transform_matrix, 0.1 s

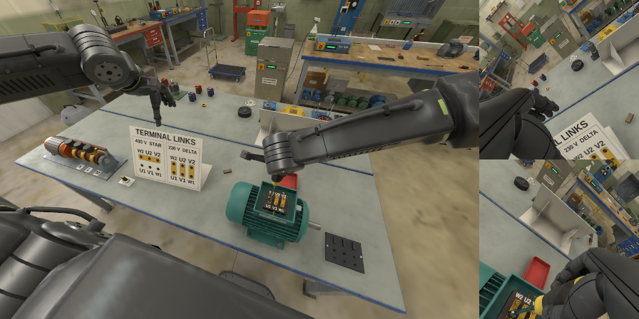R 426 14 400, -6 -1 -100, 99 -15 -6, 21, tips 12 22 105, 17 52 105, 3 59 104, -10 51 101, -23 53 91. L 443 371 527, 0 0 -100, -98 -21 0, 81, tips 13 10 103, 18 -89 104, 3 -90 105, -11 -90 102, -24 -88 86. Base. Camera 126 28 802, 61 21 -77, 33 -94 0
right matrix: 0.152 0.986 -0.061 0.426 0.988 -0.153 -0.007 0.014 -0.017 -0.059 -0.998 0.400; gripper: 0.021; thumb: 0.012 0.022 0.105; index: 0.017 0.052 0.105; middle: 0.003 0.059 0.104; ring: -0.010 0.051 0.101; little: -0.023 0.053 0.091
left matrix: 0.209 -0.978 -0.002 0.443 -0.978 -0.209 0.000 0.371 0.000 0.002 -1.000 0.527; gripper: 0.081; thumb: 0.013 0.010 0.103; index: 0.018 -0.089 0.104; middle: 0.003 -0.090 0.105; ring: -0.011 -0.090 0.102; little: -0.024 -0.088 0.086
base: 0.000 0.000 0.000

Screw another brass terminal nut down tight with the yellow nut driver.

right matrix: 0.434 0.899 -0.051 0.429 0.900 -0.435 0.002 0.014 -0.020 -0.047 -0.999 0.408; gripper: 0.006; thumb: 0.014 0.050 0.094; index: 0.017 0.040 0.100; middle: 0.004 0.049 0.101; ring: -0.009 0.048 0.101; little: -0.023 0.052 0.091
left matrix: 0.209 -0.978 -0.001 0.443 -0.978 -0.209 -0.001 0.371 0.000 0.001 -1.000 0.527
